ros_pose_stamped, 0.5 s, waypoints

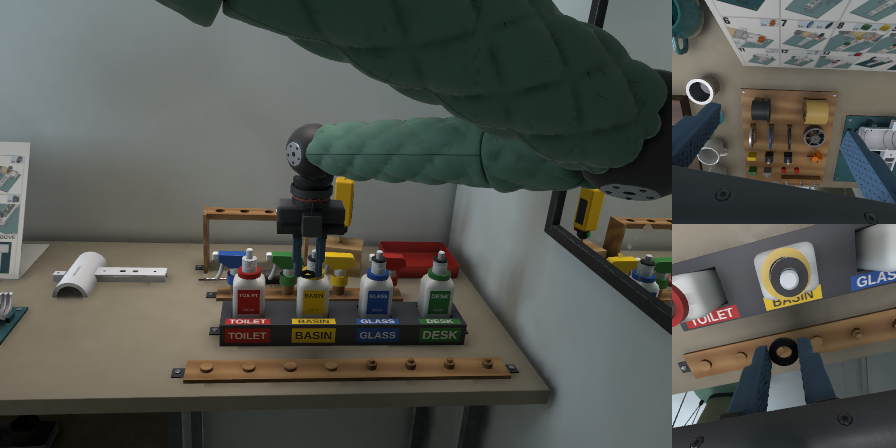R 629 -378 963, 0 0 -100, 19 -98 0, 25. L 717 569 1107, 0 0 -100, 0 -100 0, 110. Base. Camera -257 -467 1383, 93 5 -35, 8 -99 7
right_pose: {position: {x: 0.6289, y: -0.3782, z: 0.9627}, orientation: {x: 0.996, y: 0.094, z: 0.002, w: 0.002}}
right_gripper: {position: 0.0252}
left_pose: {position: {x: 0.7171, y: 0.5691, z: 1.1069}, orientation: {x: 1.000, y: 0.000, z: -0.001, w: 0.001}}
left_gripper: {position: 0.1100}
base: {forward: 0.0000, left: 0.0000, turn_left: 0.000}

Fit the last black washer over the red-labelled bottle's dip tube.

right_pose: {position: {x: 0.6656, y: -0.2789, z: 1.0038}, orientation: {x: 0.996, y: 0.095, z: 0.000, w: 0.000}}
right_gripper: {position: 0.0003}
left_pose: {position: {x: 0.7170, y: 0.5699, z: 1.1065}, orientation: {x: 1.000, y: 0.000, z: -0.001, w: 0.001}}
base: {forward: -0.0002, left: 0.0004, turn_left: 0.000}
